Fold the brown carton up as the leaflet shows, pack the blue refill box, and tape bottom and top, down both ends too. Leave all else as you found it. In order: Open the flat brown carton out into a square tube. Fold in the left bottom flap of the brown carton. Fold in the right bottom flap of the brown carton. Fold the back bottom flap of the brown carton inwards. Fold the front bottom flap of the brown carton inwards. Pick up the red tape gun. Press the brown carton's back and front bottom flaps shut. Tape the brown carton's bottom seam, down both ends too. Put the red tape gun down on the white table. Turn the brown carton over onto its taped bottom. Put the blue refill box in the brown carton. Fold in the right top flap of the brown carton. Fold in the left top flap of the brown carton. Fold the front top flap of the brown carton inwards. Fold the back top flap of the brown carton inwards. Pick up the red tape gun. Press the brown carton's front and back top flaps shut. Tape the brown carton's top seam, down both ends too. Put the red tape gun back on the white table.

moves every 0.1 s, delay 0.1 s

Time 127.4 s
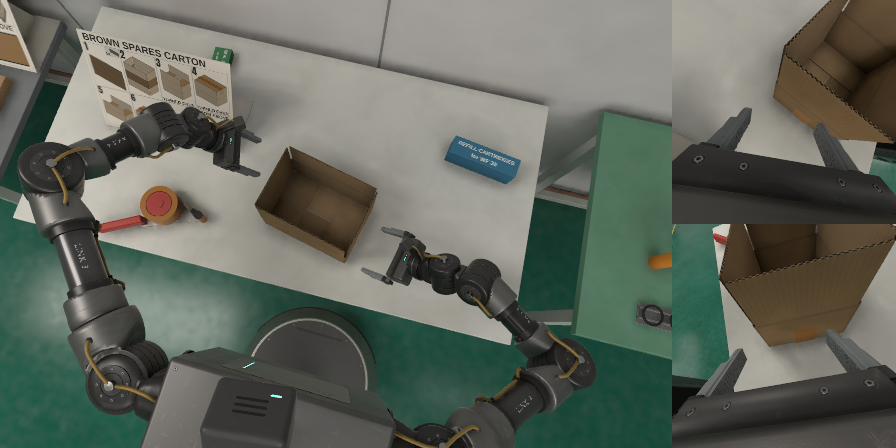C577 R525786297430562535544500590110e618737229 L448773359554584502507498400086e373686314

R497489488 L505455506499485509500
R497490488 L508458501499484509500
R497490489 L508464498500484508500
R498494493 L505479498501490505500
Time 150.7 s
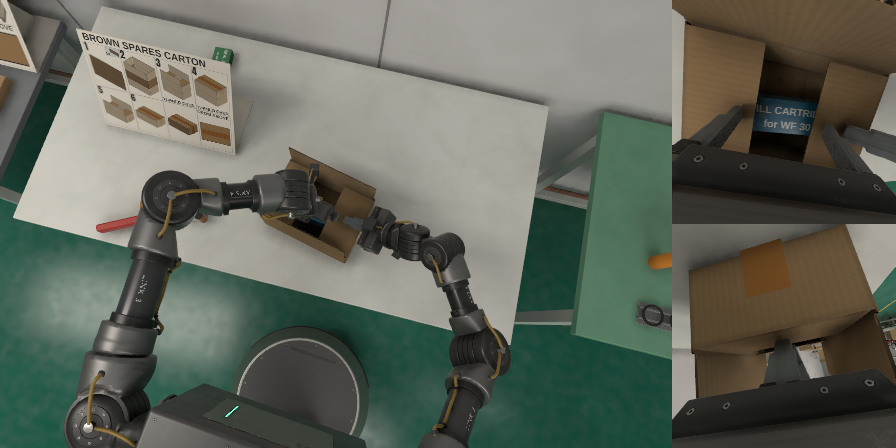C577 R508790318427557537455500411000e581747234 L488791328510597520589500454109e427697305

R538465494501500502500
R536466506502500504500
R533468523503500507500
R530472533504500509500
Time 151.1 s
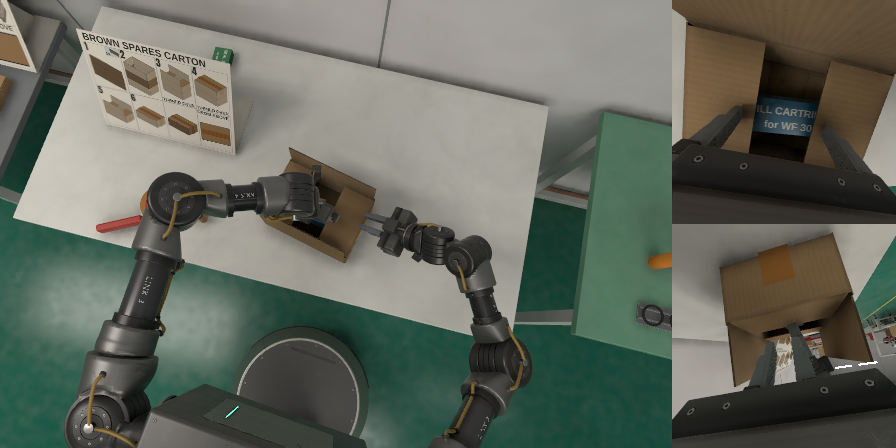C577 R522777318425554539454500411033e590740233 L488791328510597520589500454110e427697305

R523476537505500509500
R515483533504500507500
R506490522
hold
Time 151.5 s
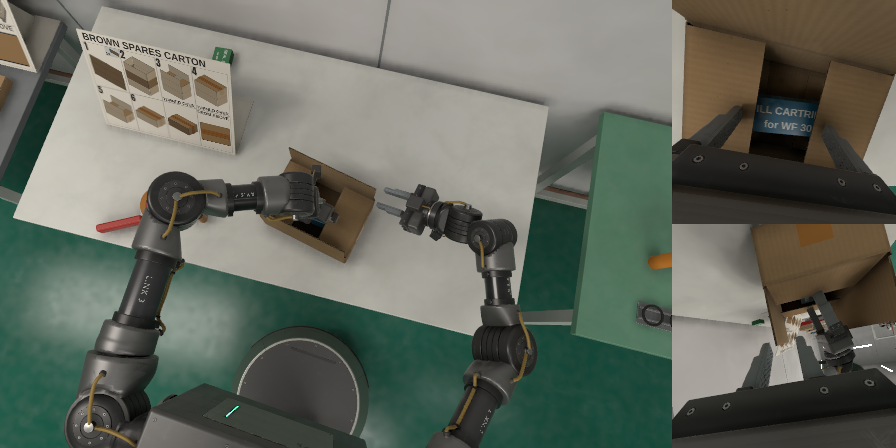C577 R531768332419543541455500411033e586731242 L488792328510597520589500454110e427697305

R500500501
hold
hold
hold
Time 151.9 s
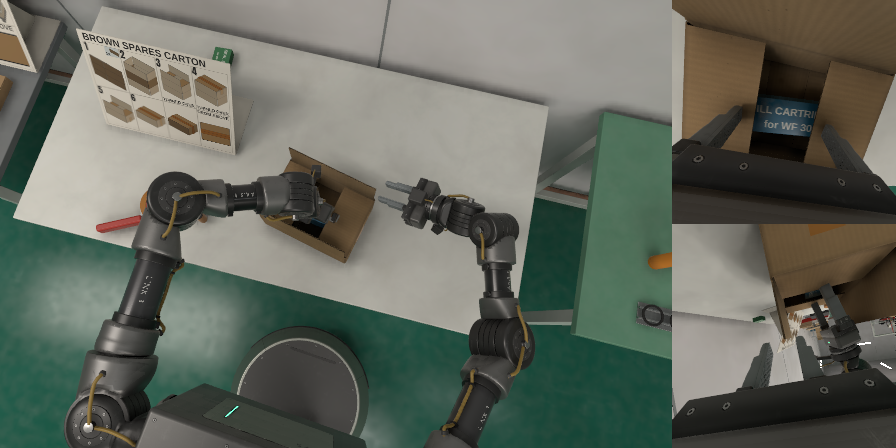C577 R531767333419543541454500411033e586731242 L488792328510597520589500454110e427697305

hold
R500501500
hold
R500501501
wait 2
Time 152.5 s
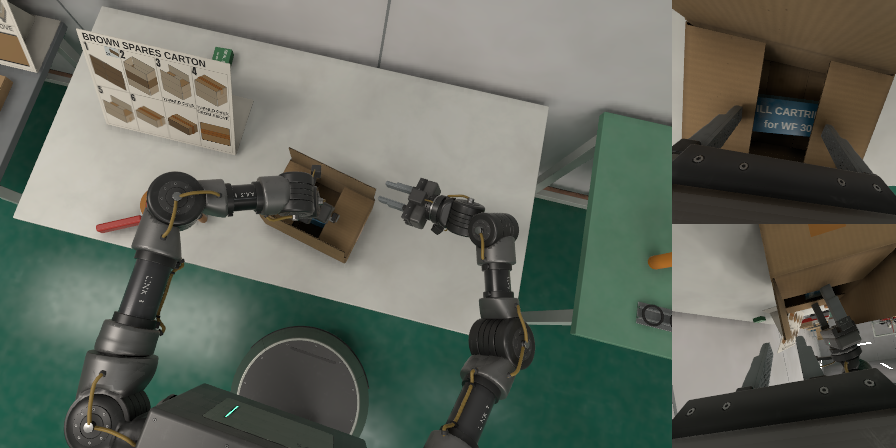C577 R531768333419543541454500411033e585731242 L488792328510597520589500454110e427697305

hold
R491504504
R483509509500499500500
R479511511
R482508510500500500467
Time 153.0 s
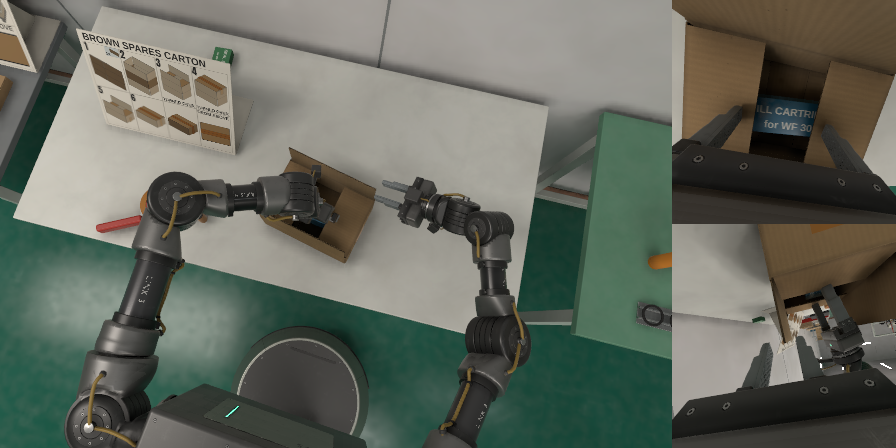C577 R525770335419542540455500410033e581731246 L488792328510597520589500454110e427697305

R487506507500500500500
R491505505
R495503503
R497501502
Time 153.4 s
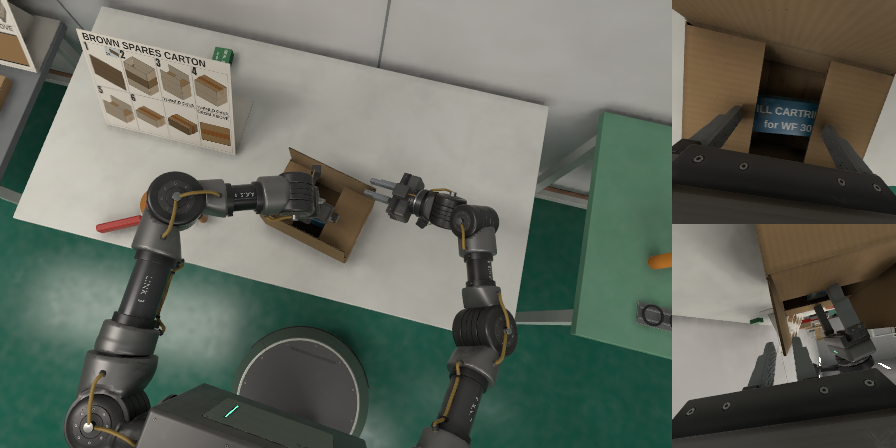C577 R521772337419542540456500410009e577731248 L488792328510597520589500454110e427697305

R500500501
R499500500501500499500
R497501496508500496500
R495501491514500493500
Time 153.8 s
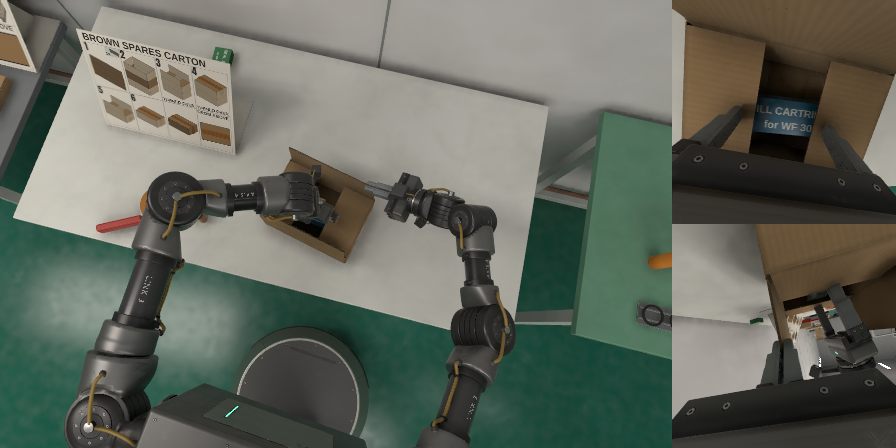C577 R521772337419542541455501411003e578733246 L488792328510597520589500454110e427697305

R494502487518500491500
R493503487519500491500
R493504487519499491500
R493505487519499491500
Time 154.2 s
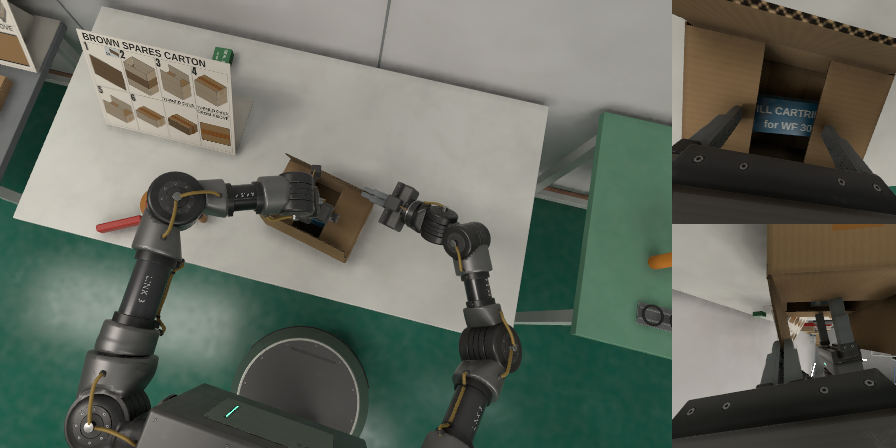C577 R518773332425541553458533415003e584743235 L488792328510597520589500454110e426697305

R493507488519499491500
R493508488519499491500 L500498500
R493509488519500491500e505516478 L500479500
R493510489519500491500e503516478 L500458500
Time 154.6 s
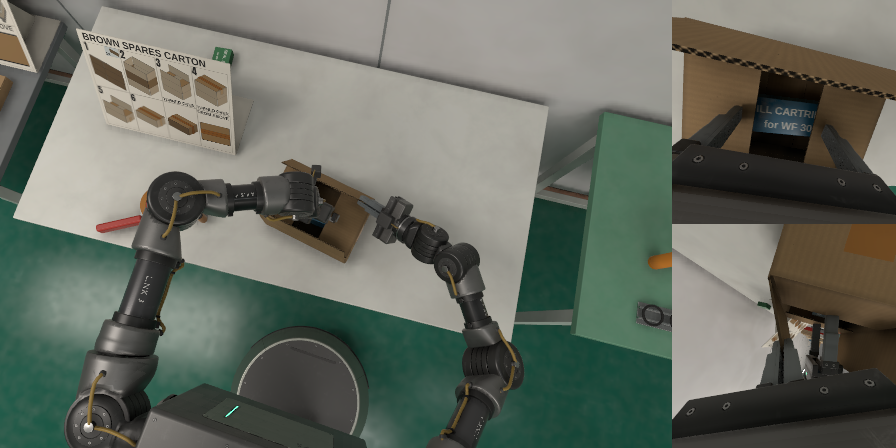C577 R516776327430535563464559428003e587751225 L488789328510597520589500454110e426695306

R494511489519500491500 L500445501
R494512490519499491500 L498445498
R495513491519499491500 L493457489502499499500e487469499
R496514492519500491500 L487472477505499498500e480477500
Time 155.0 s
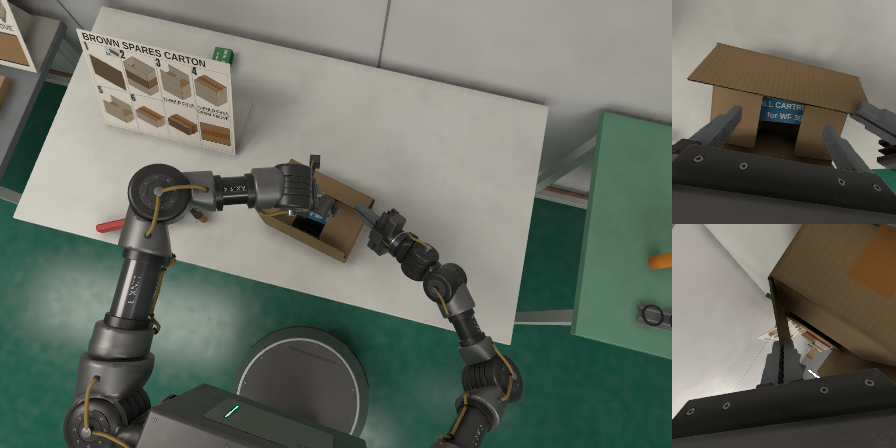C577 R514779324434527570472578443003e587757218 L487769327511597520589500455110e422681305

R496515493518500491500 L480489465507500497500e478488501
R497515494518500490500 L476497457508500496500e480492501
R497515495519500490500 L474502453509500495500e491486498
R498516496519500490500 L476506455509499496500e503488498
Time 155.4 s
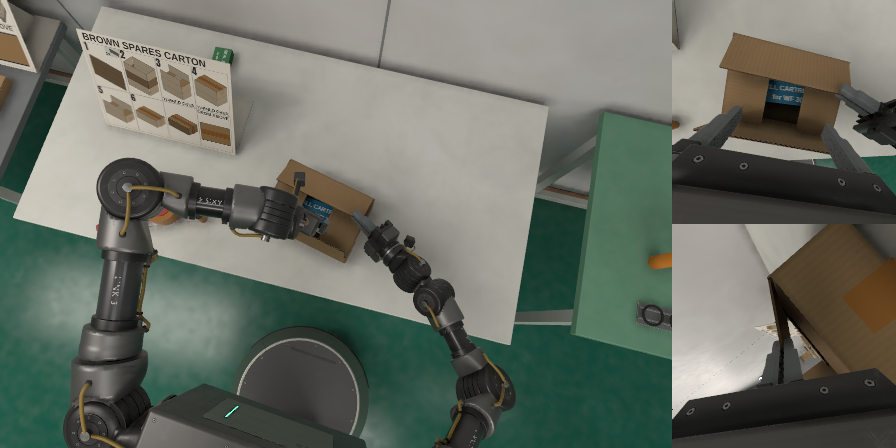C577 R513784321436516575483593466003e584763212 L479765312516594531589500455110e415676305

R498516496518500490500 L484522470505499497500e510508500
R499516497518500490500 L493535487502500499500
R499514499515500492500 L498529498
R500510500509500495500 L500512500500500500500
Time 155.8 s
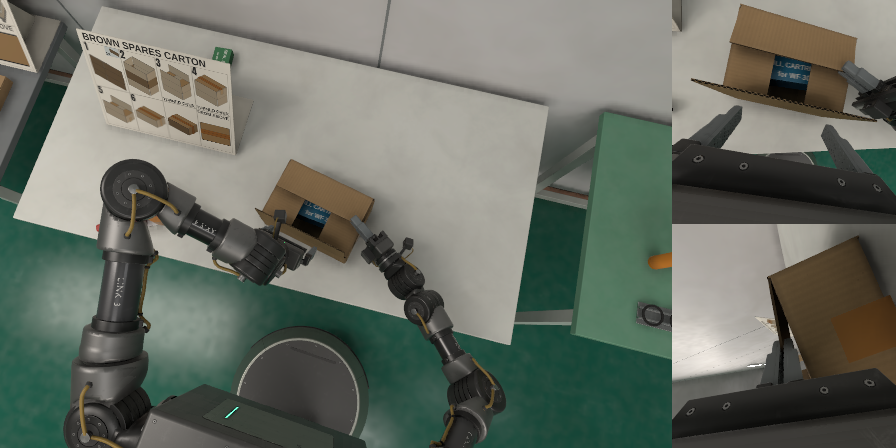C577 R512789320438504578495599491003e581767210 L474774301518591538590500456110e418682306

R500505501499500500500
R500499501490500505500
R501494502485500508500
R501489503483500509500 L501500502
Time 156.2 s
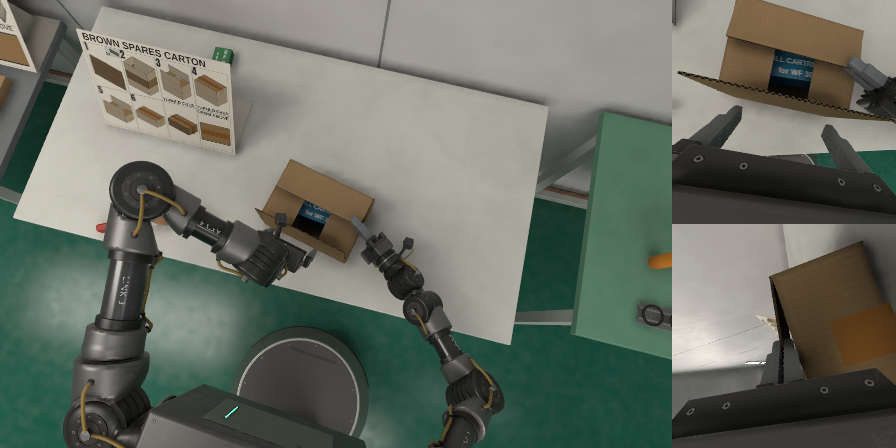C577 R512788320437509578491598482003e582766211 L474775302519591538590500456110e418682306

R502487504482500510500 L502498505
R502487505481500510500 L505497510
R503488506482500509500 L507497515
R503488507482500509500 L509498517499500501500
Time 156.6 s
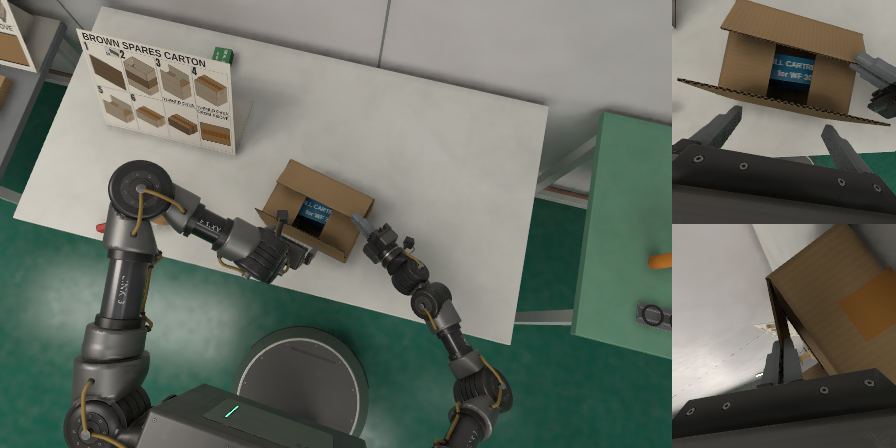C577 R513783322436519574480589459003e586761215 L475774304518591538590500456110e417682306

R503489507483500509500 L509500518498500501500
R503489507484500508500 L509502517498500501500
R502493504490500505500 L508505517498500501500
L509507518
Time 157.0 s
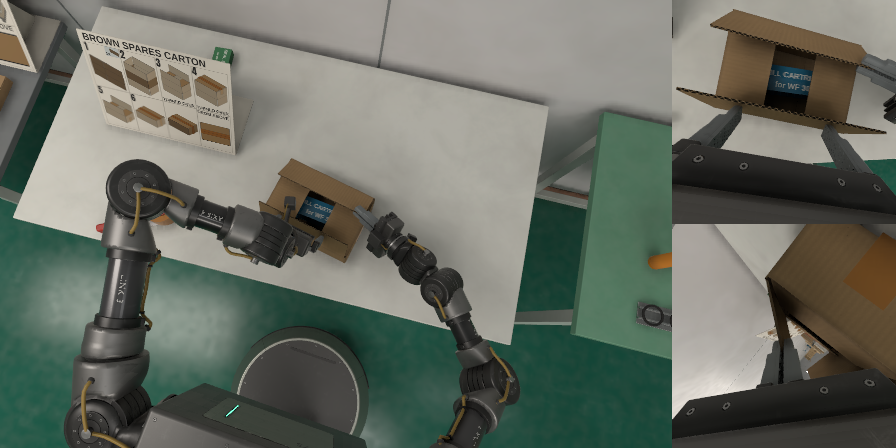C577 R515779325434529569469573439003e587756220 L479775312517592535589501455110e417683306

L509509518498499500500e502512501
R498499498 L508511517498499501500e503514501
L507513515e506514501
L506515514499499501500e506511500
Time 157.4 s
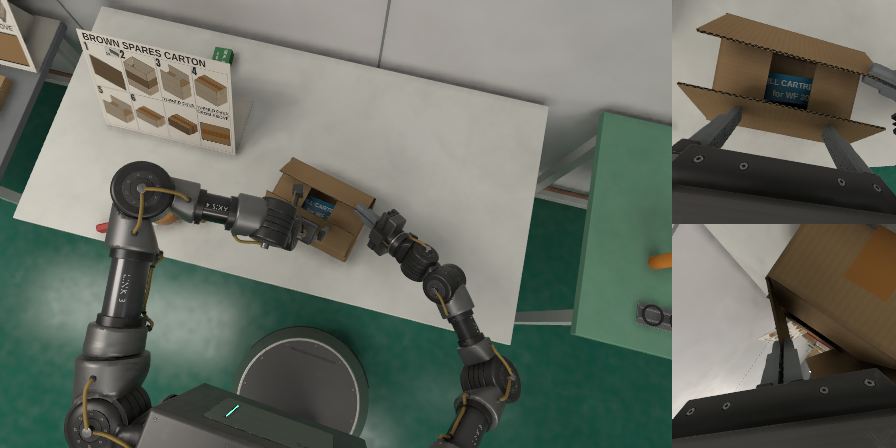C577 R515779325434529569469573439003e587756220 L482778317516594531589500454110e417688307

L505517512
L504518510499498501500
L503516508499498501500
R498500499500498500519 L502515506499499501500
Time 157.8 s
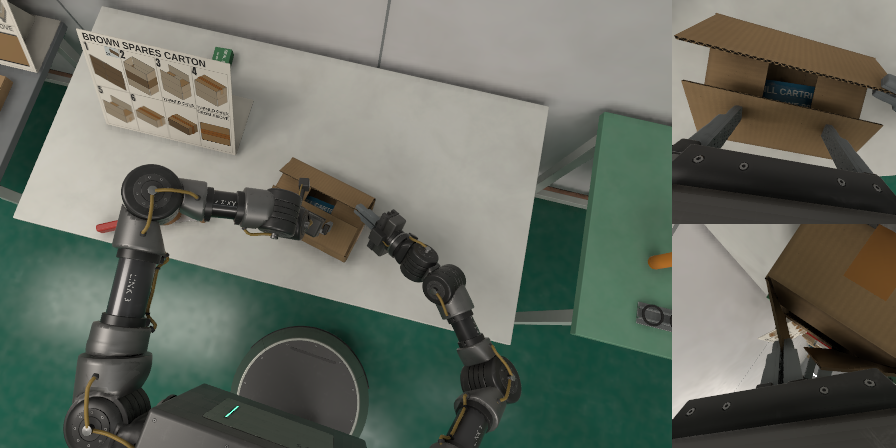C577 R515779325434529569469573439003e587756220 L484785322515594529589500455110e420692307

L501514504499499501500
L501514503499499501500
L500512502499499501500
R502499500 L500508501
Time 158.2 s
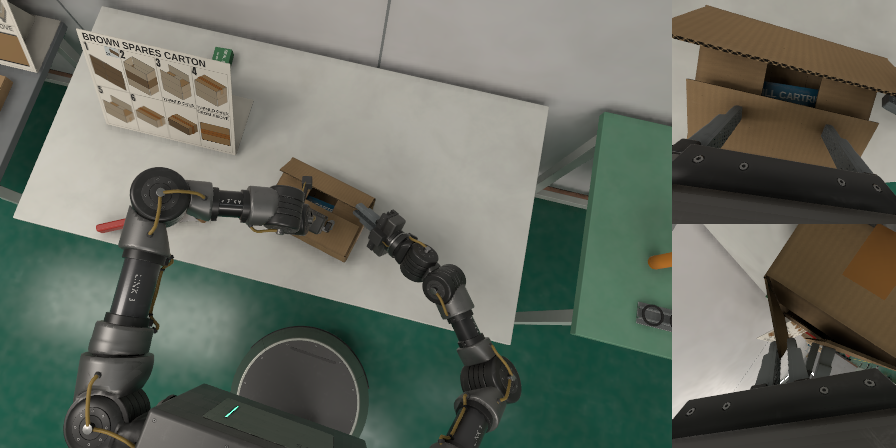C577 R514779324433529568470573439022e587755220 L485789323514595528589500455110e421695306

R509496493 L499499500501499500500
R516493484 L498489498502499499500
R523491476 L496480494503499499500
R525488472500500500478 L494477490503500499500
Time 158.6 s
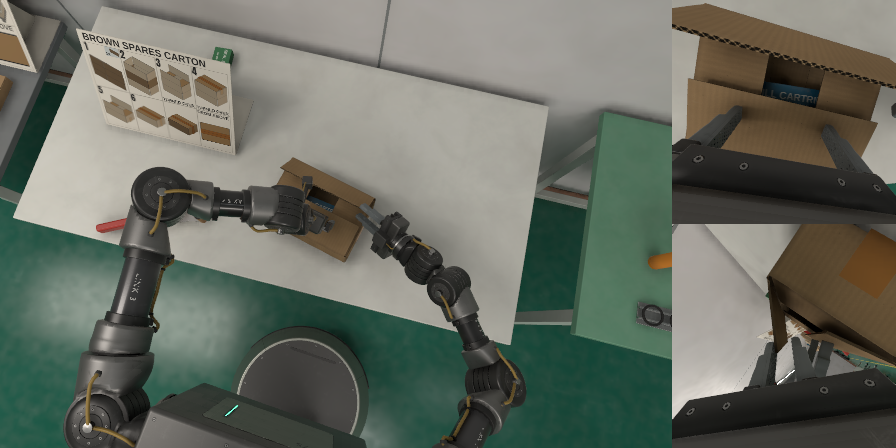C577 R520776319433529568470573439022e593754214 L484785322515594530590500456110e420693307

R520480475 L492477486503500499500
R512473480 L491477484503500499500
R507470483 L490471483
R507471484 L491465484501500500500
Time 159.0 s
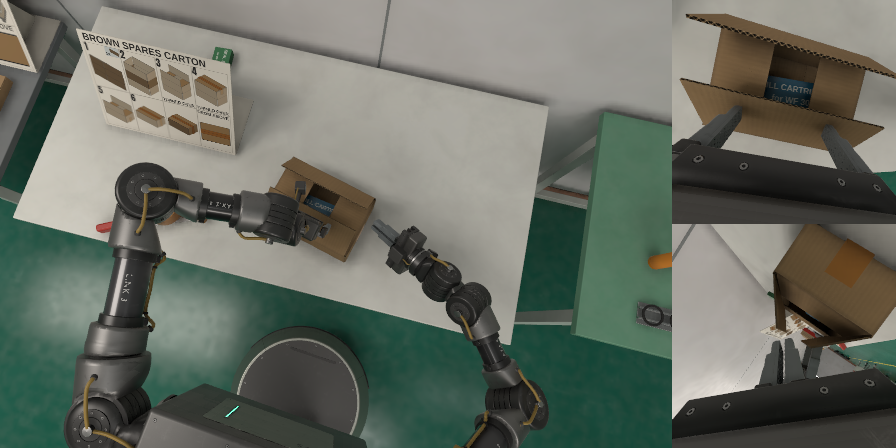C577 R526767310433530568470573439000e601750207 L481775316516593533589500455110e416685307

R505481489 L495474490
R502493495 L498490495
Le502495499
hold
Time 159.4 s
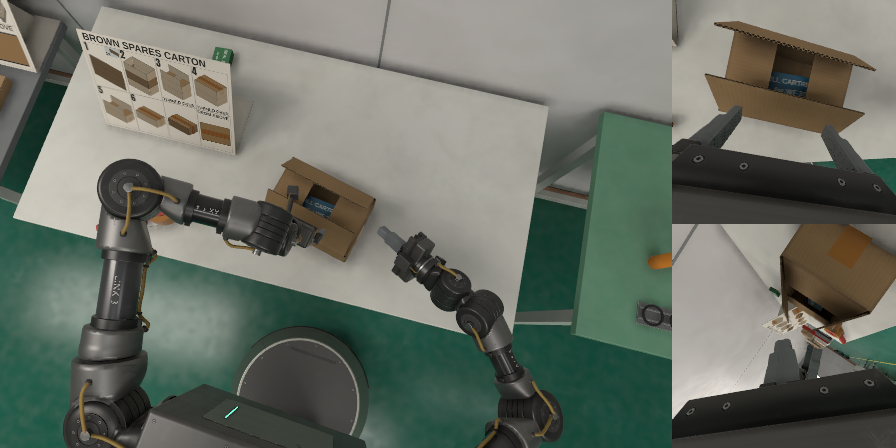C577 R528762307433529568470573439000e604747205 L480768313516593534589500455110e415680306

hold
hold
hold
hold
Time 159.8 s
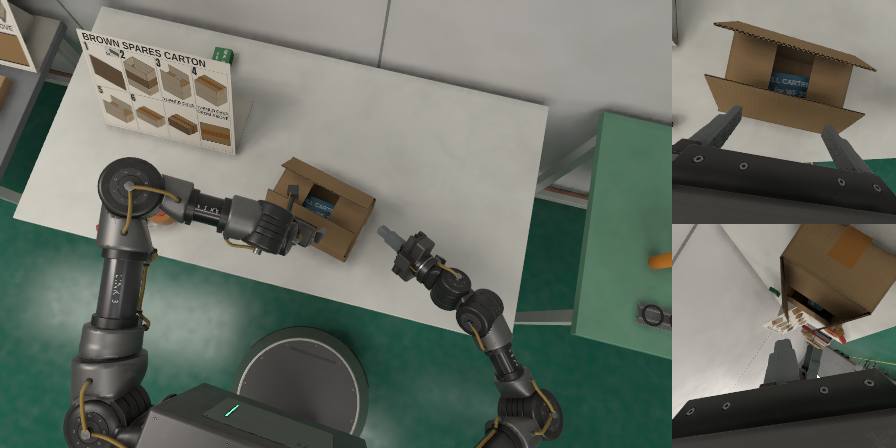C577 R528762307433529568470573439000e604747205 L480769313516593533589500455110e416679306

R500499500
hold
hold
hold
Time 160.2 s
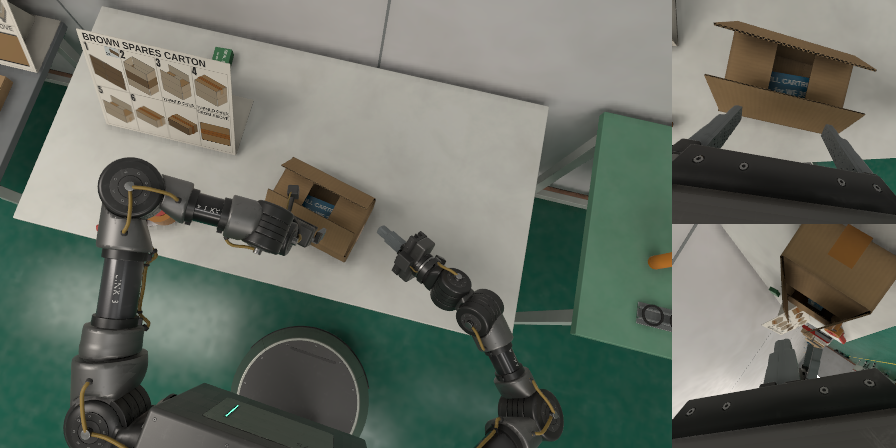C577 R528762307433529568470573439000e604747205 L480769313516593533589500455110e415679306

R498501503503500494500 L484504502496493498500
R495503507506500488500 L469508505491487497500
R492504509507500484500 L459510507489484496500
R491504508506500483500 L459509506489484496500
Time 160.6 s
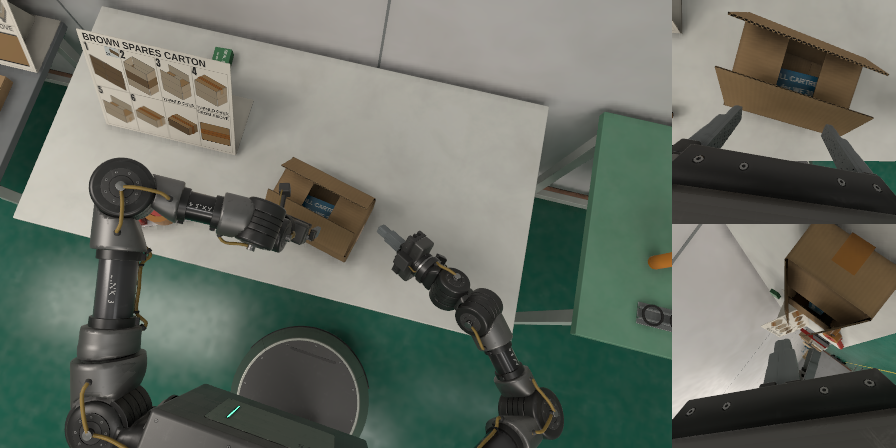C577 R527762309436532570478579443000e603747208 L472771314515595528594495466110e404682306

R493504507506501483500e497495513 L460509504489483496500
R494504506507502484500 L461509503489483496500
R495504506507502484500 L461509503489484496500
R494504506507502484500 L461509504489484496460
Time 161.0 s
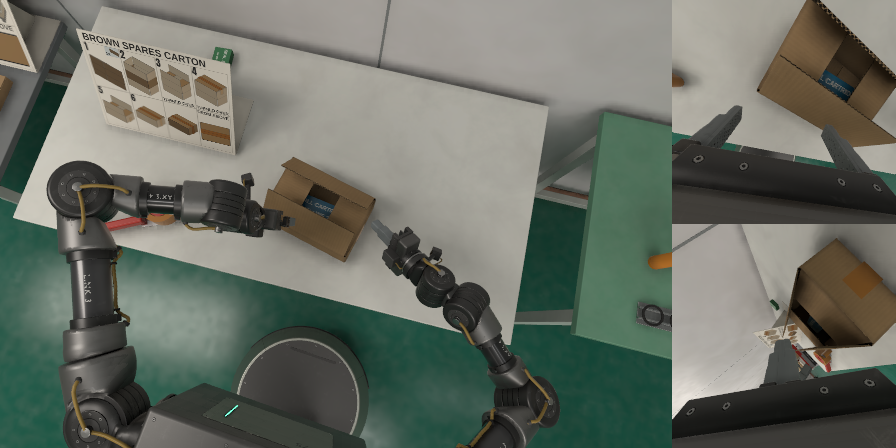C577 R524764312446539574497587451000e601746212 L455774316516597517599485491110e385687304

R492502507507502484500 L459509505489484496460e460505488
R492503506507502485500 L460509505490484496460e460507486
R493502506508502484500 L460508505490483496460e460508484
R493503505508502484500 L461508504490483496500
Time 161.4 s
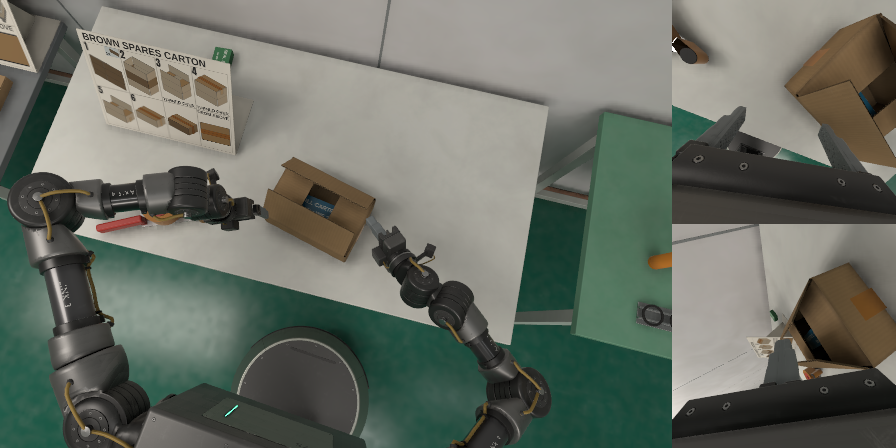C577 R521766315459542581518591462000e597749216 L437779318520598505596480520078e368690298

R493501505507503485500 L461507505490483496500
R493501505507503485500 L461509504490484496500
R492501505507502484500 L460509504490483496500
R492501506507502483500 L461509504490483496500
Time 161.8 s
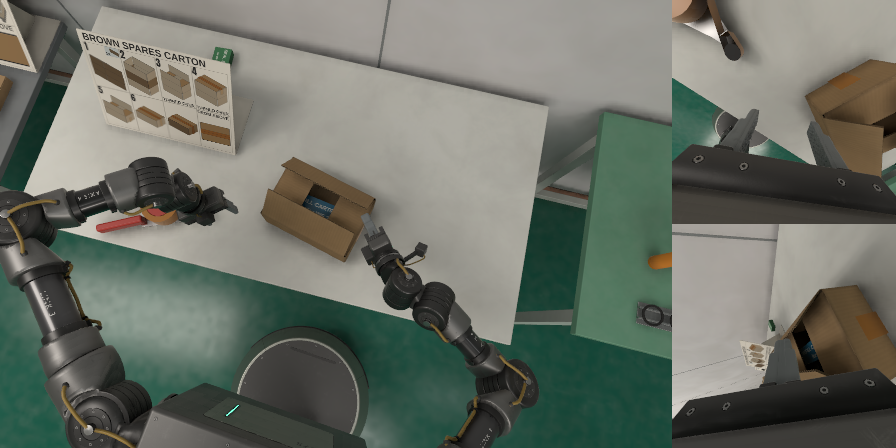C577 R518766317469541586535589470000e592753219 L422782319525597497588478542067e354694290

R493501506505502483500 L462508503490483497500
R493500507504502484500 L461508503491483497500e479503483
R492499508504502484500 L461508504491483497500
R492500508503502483500 L460508503491483496500
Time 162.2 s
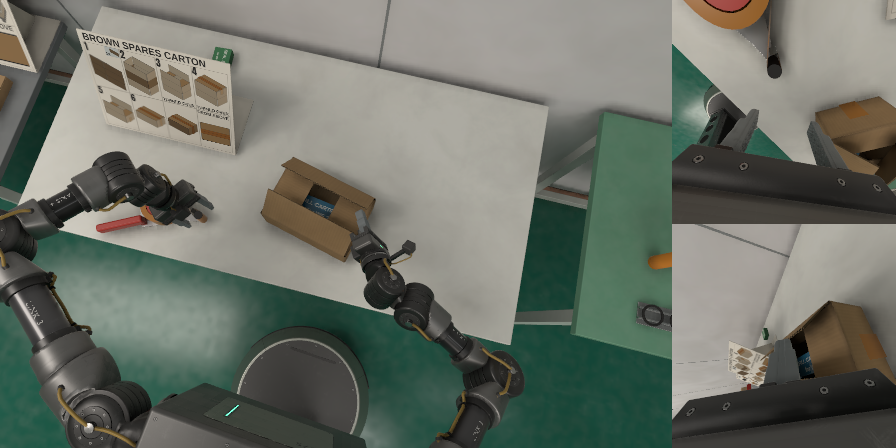C577 R515766319481541589554580475000e586754224 L406785320532594491574481565067e345696283

R490500508501502482500 L459508502491483496500
R490497510500502482500 L458507502491482496500
R490498510499503483500 L459507502492482496500
R490498510498503483500 L459506501492482495500
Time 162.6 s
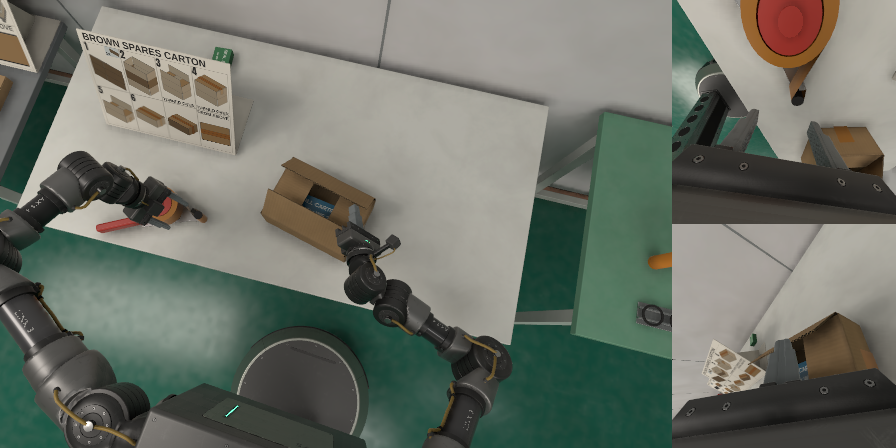C577 R510766324495543590573563474000e579750234 L387789321541590488551488585067e338698276

R490498509497503483500 L459505500493482495500
R491497509498504483500 L460505500494482495500
R492497510498505483500 L459505499495482494500
R493497510498505483500 L459504498496482494500
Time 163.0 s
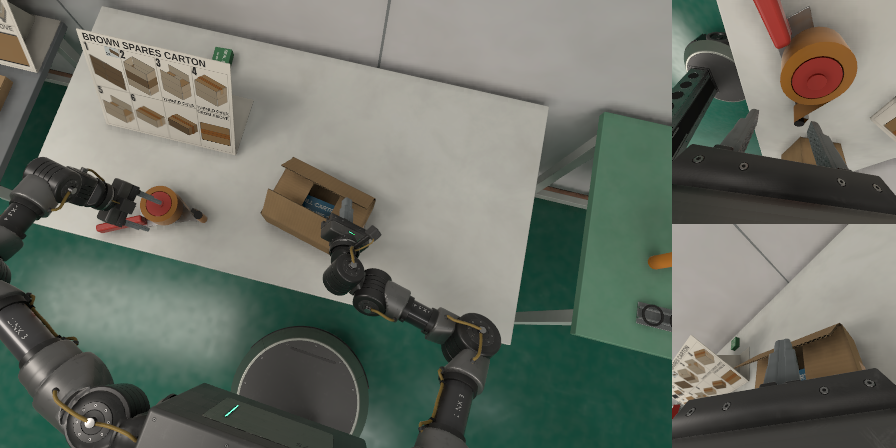C577 R507765328511544589585542468000e571740246 L371791321551586492527493596067e333701270

R493499510498504483500 L459504497496481495500
R494498510498504483500 L460503497496481496500
R494499510498504483500 L459502496497481496500
R492499510499504484500 L459501495498481496500
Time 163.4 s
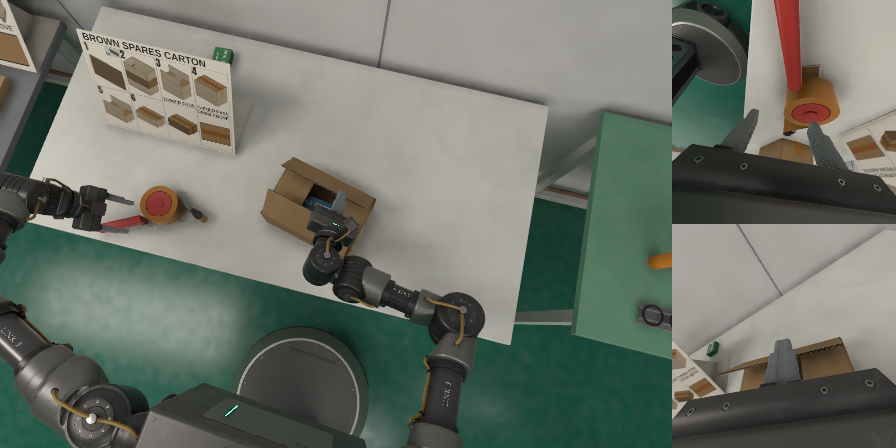C577 R504764331525542587590523463000e560734254 L356792320557582501503497600067e328702263

R491499509499504483500 L457500493498481496500
R491498509498504484500 L457498493498482496500
R495499505498502490500 L472498495499488498500
R499500502 L490499498
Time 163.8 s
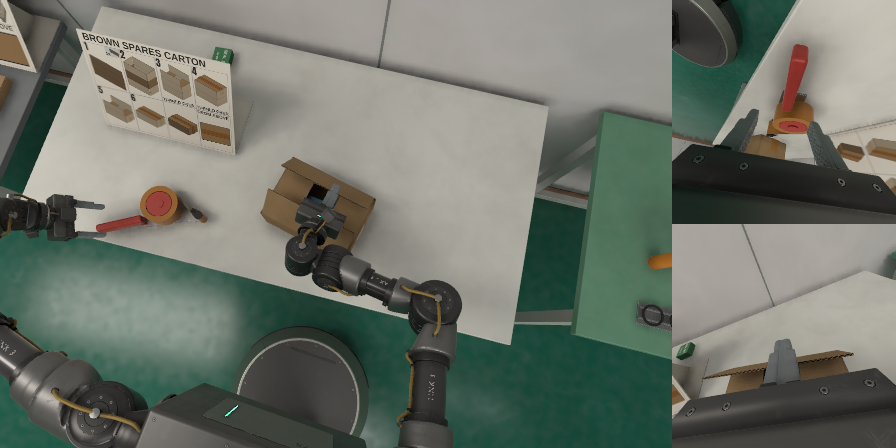C577 R500764335539536585591501458000e549731258 L338792317560579514478500597067e324702255

R502500500
L502499500500500500500
L501500500
hold
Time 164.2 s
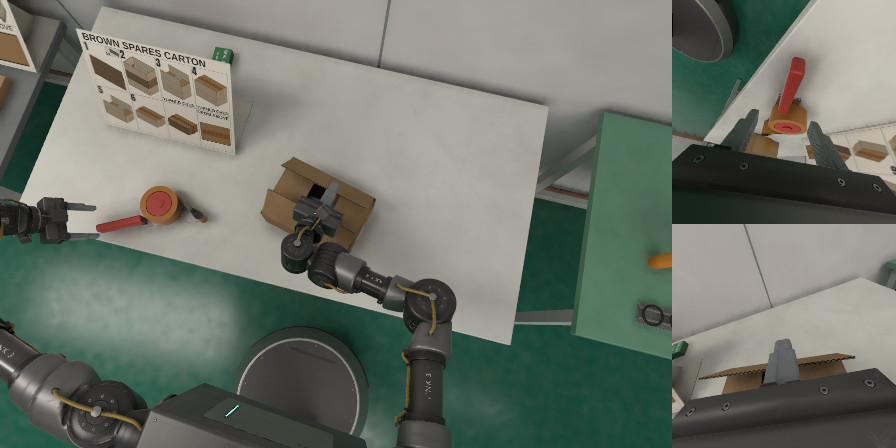C577 R501764335539536585591500458000e549731258 L338792317560579515476500597067e324702255

hold
L509518503
L517535506
L519542507
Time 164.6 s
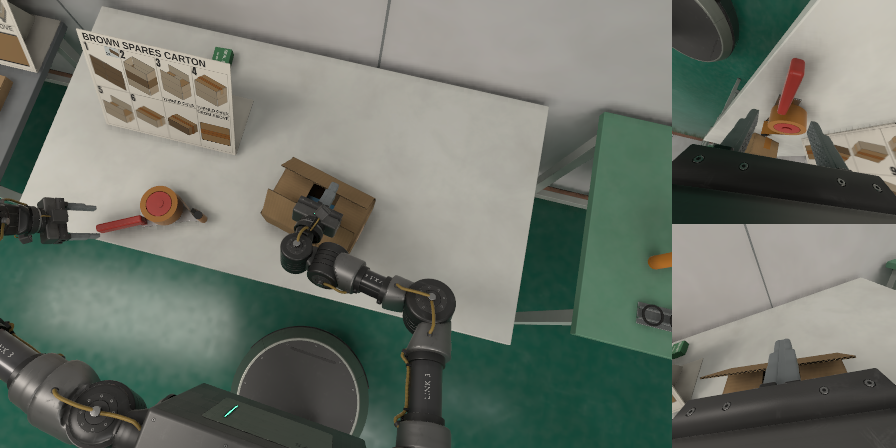C577 R500764335539536585591500458000e549731258 L340796317560579515476500597067e326705258

L515536507
L513529504
L511522502501499500460
L509517501501500500460
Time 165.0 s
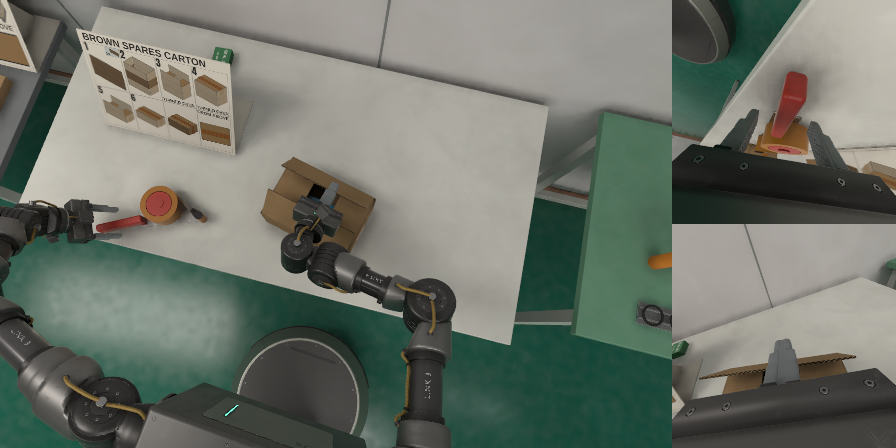C577 R500764336539536585591500458000e549731258 L346810320560579514476501597067e329713262

L506513501500500500460e506505505
L504508501500500501460e503502504
L502504501500500501460e501502502
L501501499500500500468e500501500
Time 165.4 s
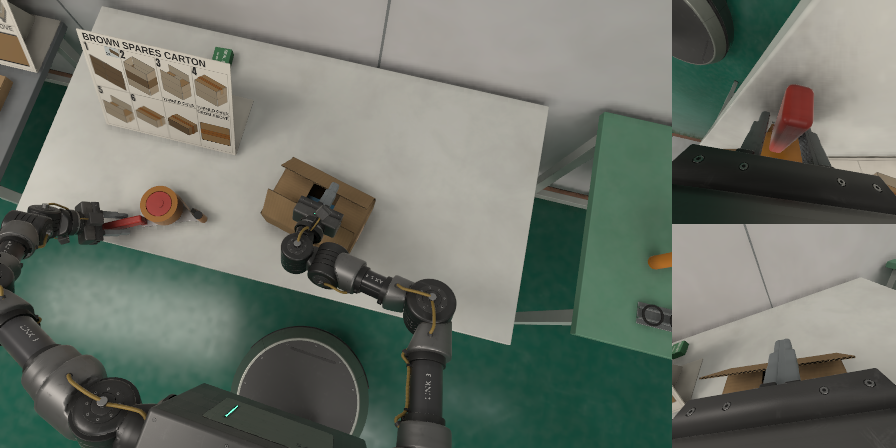C577 R500764336539536585591500458000e549731258 L348815321560579515476500597025e331715263

hold
L500500500
hold
L500500500
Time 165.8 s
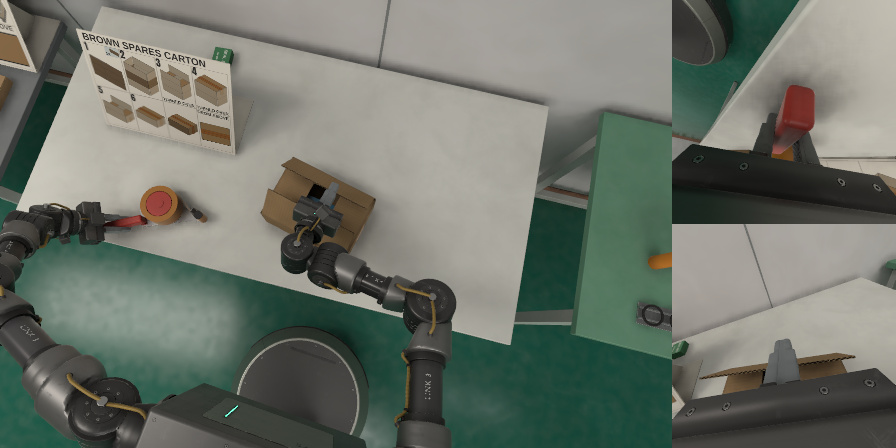C577 R501764335539536585591500458000e549731258 L348815321560579515476500597022e331715264

hold
hold
R500500500 L500489500
L500476500
L501460501
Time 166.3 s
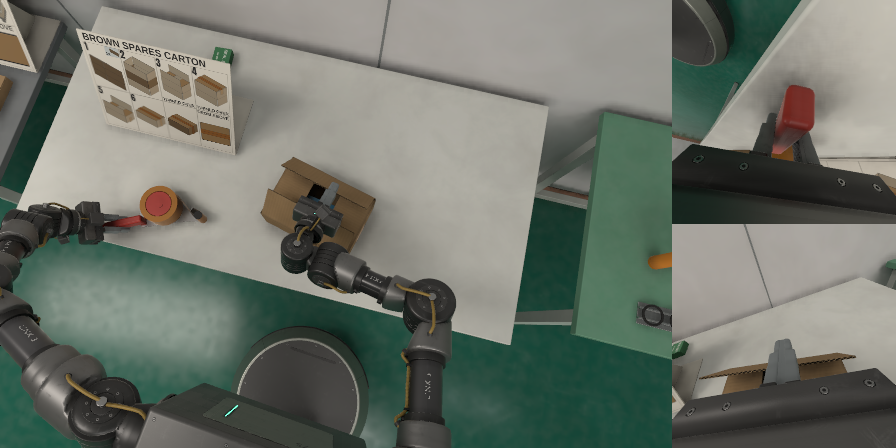C577 R500764336539536585591500458000e549731258 L348812321558580514476501597022e329711262

L504453502501501498500
L514458511504507499500
L526468522507514500500
L533476528508517501500
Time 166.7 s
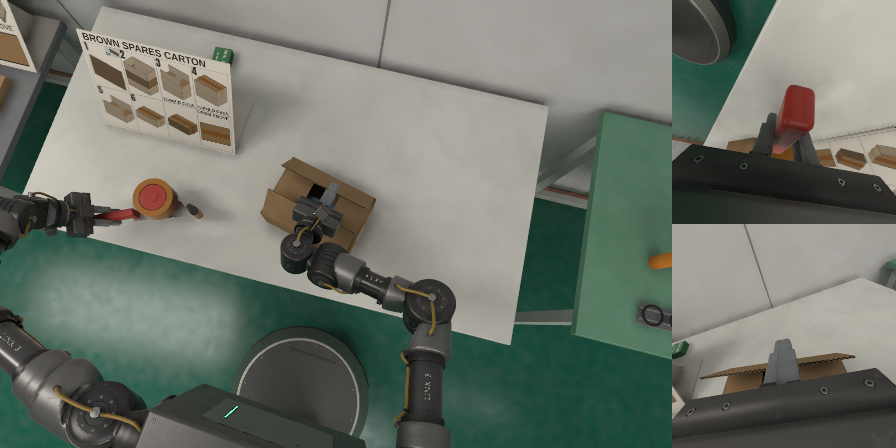C577 R500764335539536585591500458000e549731258 L352796324558580512486496599022e328704262

L534475530509517502500
L532472526510517502500
L531470522511517503500
L529469520511516503500
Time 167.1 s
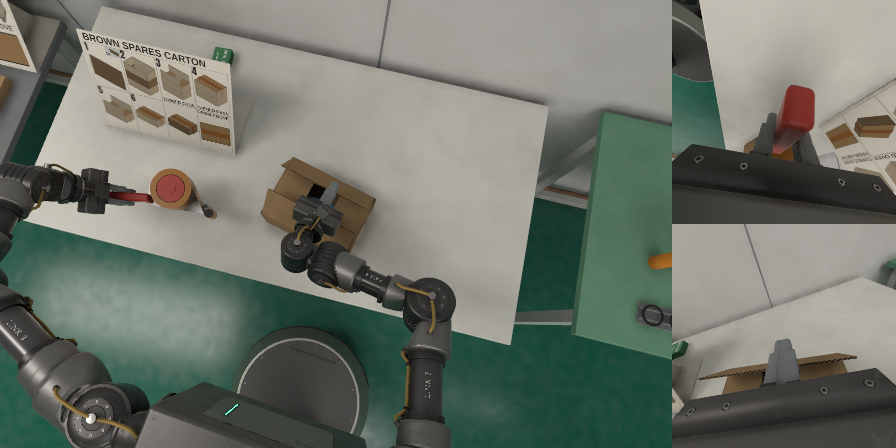C577 R500764336539536585591500458000e549731258 L365786335556583508511483598022e334700271

L529470519511515503500
L527470518512514504500
L527471516513514504500e505484504
L526470514513513503500
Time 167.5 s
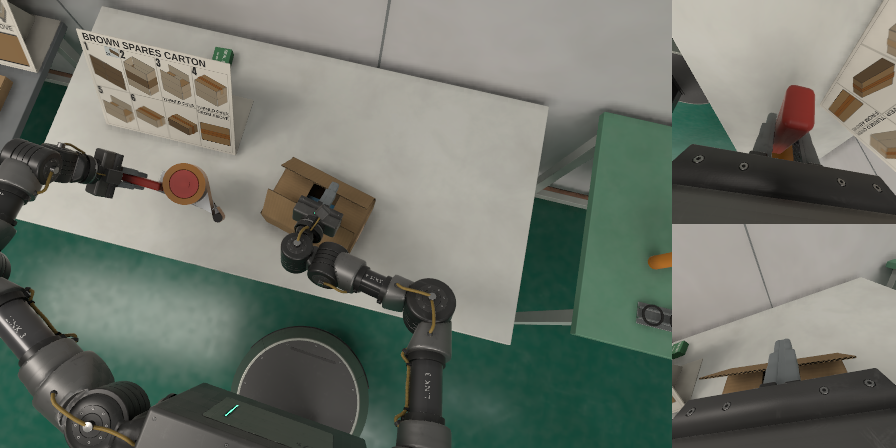C577 R500764336539536585591500458000e549731258 L376775343550586510534470589022e337694275

L526469512514513502500
L526469511514513502500
L526469510515513501500
L526469509515512501500
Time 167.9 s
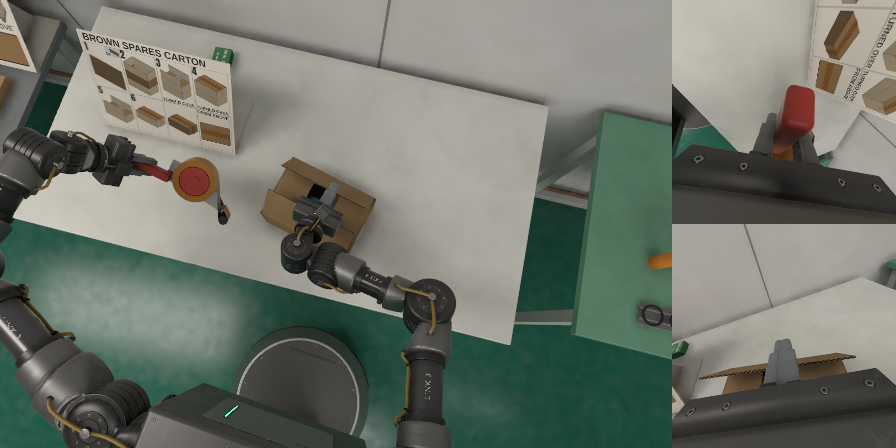C577 R500764336539536585591500458000e549731258 L388762349547586520554454571022e338689276

L525469508515512501500
L526467508515512501500
L525467507515512500500
L525467507515512501500
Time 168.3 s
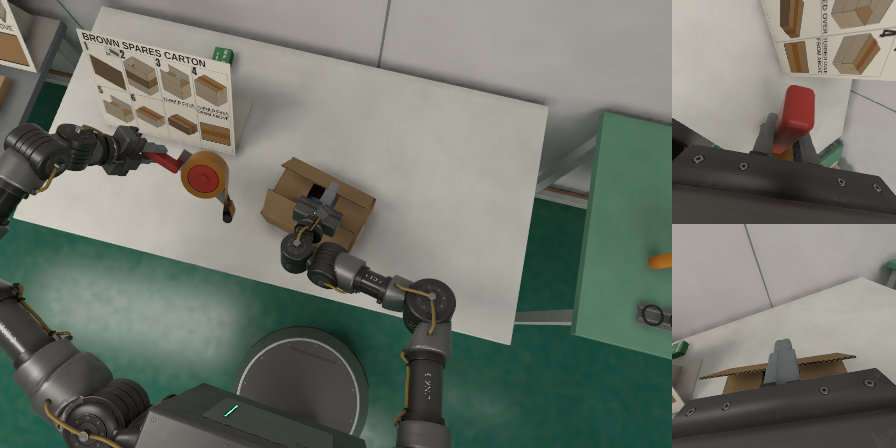C577 R500764336539536585591500458000e549731258 L397750352548583529565444552022e338686275

L524468507515512501500
L524468507515512502500
L523468506515511502500e502489500
L524468505516511503500
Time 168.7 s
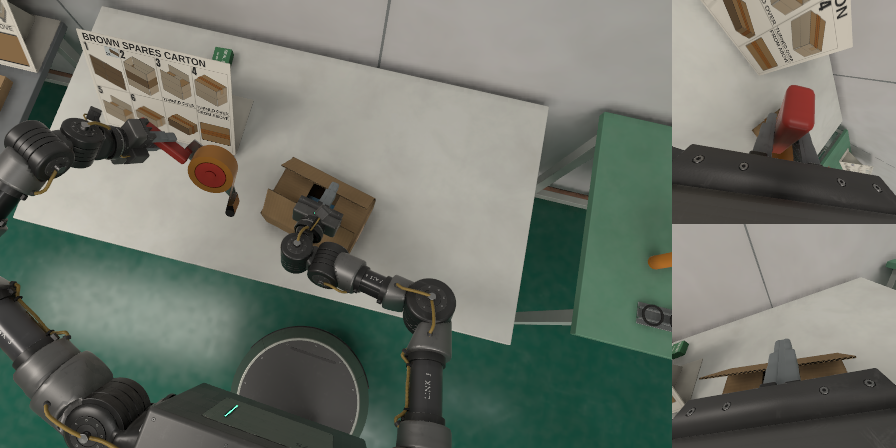C577 R500764336539536585591500458000e549731258 L407736356549577541576439524022e339683276

L525468505516511503500
L526469505515511503500
L527470505515511503500
L530471504515511503500
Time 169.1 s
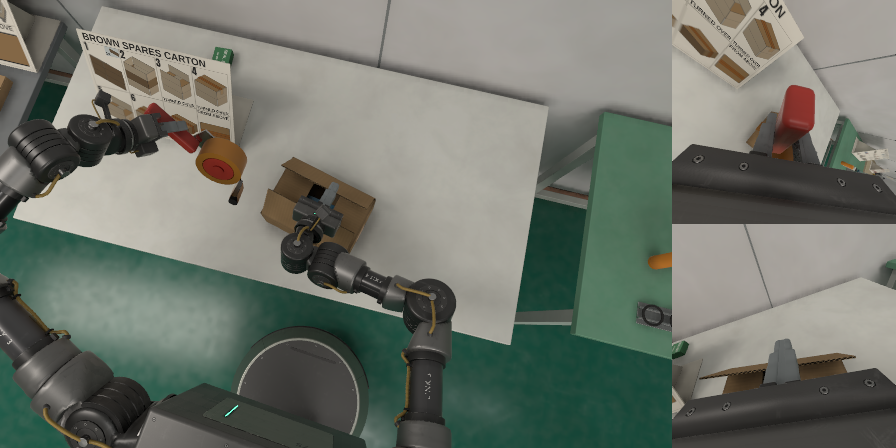C577 R500764336539536585591500458000e549731258 L416726358550571549581442501022e341679277

L533471503515511502500
L535472502515511501500
L538473500516512501500
L540474498515512500500e512491508
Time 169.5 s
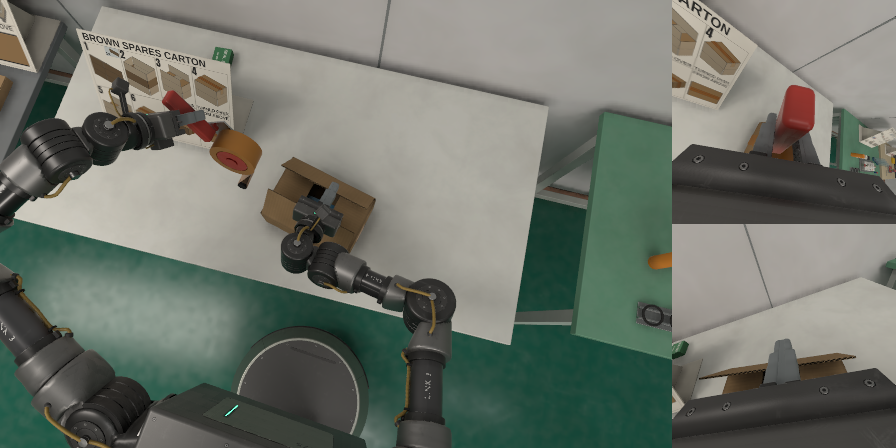C577 R500764336539536585591500458000e549731258 L431715360556562555582449475022e345676281

L540476496514512500500
L527483497509508499500
hold
L500498499
